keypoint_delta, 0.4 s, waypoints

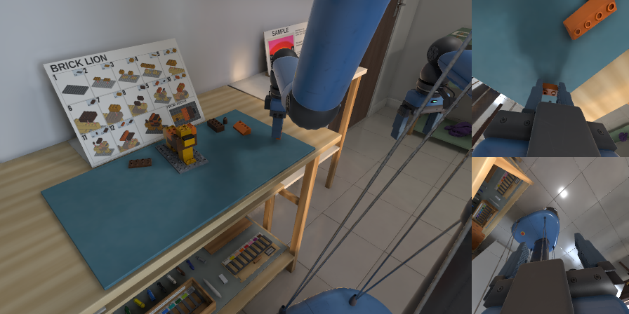R 510 432 737, 0 100 0, 98 0 21, 94. L 142 494 839, 0 100 0, 24 0 97, 30. Camera 539, 1 58 81, 100 -2 0

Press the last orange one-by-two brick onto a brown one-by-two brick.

R500498499 L500497500493501470507501529
